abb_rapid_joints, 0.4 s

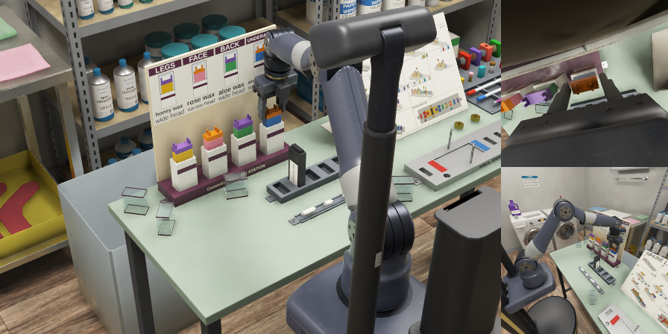R joints 16 49 55 3 66 -16, 652 -155 157, 18 -1 -98, -1 -100 0, 57. Torso joints 510. Base. Camera -764 875 1245, 67 -45 -59, -57 -82 -2
MoveAbsJ [15.6,48.6,55.4,2.7,66.0,-16.0], vmax, fine, tool0;
g_MoveTo 57.1;
Set_torso [509.9];
Set_base [0.0,0.0,0.0];

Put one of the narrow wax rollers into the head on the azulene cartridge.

MoveAbsJ [15.7,47.8,54.4,2.7,67.8,-16.3], vmax, fine, tool0;
g_MoveTo 61.4;
